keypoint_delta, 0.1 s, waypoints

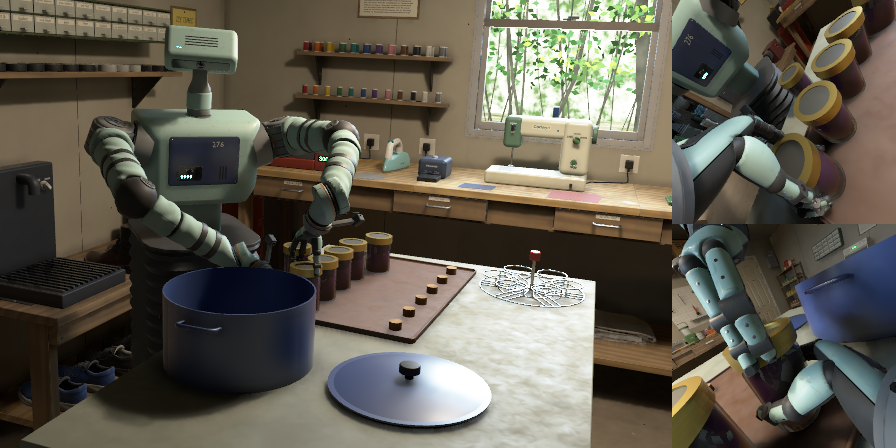R -38 528 1553, 94 34 3, 3 0 -100, 57, tips 13 5 105, 20 73 105, 6 75 105. L -46 461 1555, -1 100 0, 58 1 -82, 67, tips 13 2 105, 19 -80 107, 5 -77 106. Base. Camera 571, 1 23 97, 100 -5 0

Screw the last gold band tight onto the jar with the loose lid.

R500500500500500485499500513t502529496i499485499m499485498 L500502499448499499557501502t501473500i499508501m501516498 B500500500
